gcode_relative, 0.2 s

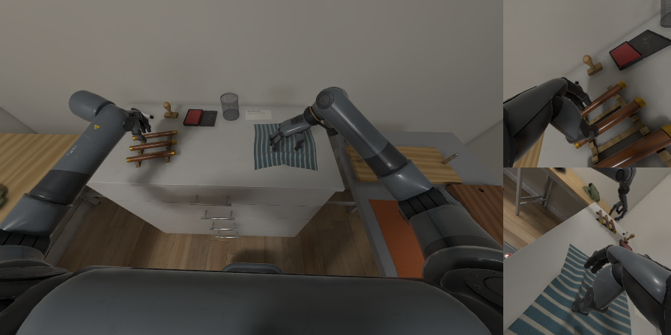R 562 -115 911, 1 3 -100, 1 100 3, 69, tips 17 4 124, 27 89 125, 6 90 124, -13 40 67. L 595 439 928, -1 0 -100, -97 -23 1, 40, tips 17 -19 123, 26 -75 124, 6 -75 125, -13 -41 66. Base. Head 2 55. Camera 122 2 1394, 57 2 -82, 3 -100 0

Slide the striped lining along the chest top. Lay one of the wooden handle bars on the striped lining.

T1 G91 G1 X-2.9 Y0.9 Z-4.1 A-0.5 B0.0 C0.5 S69.3
T2 G91 G1 X-1.8 Y-2.0 Z-4.1 A0.0 B0.0 C0.5 S40.4
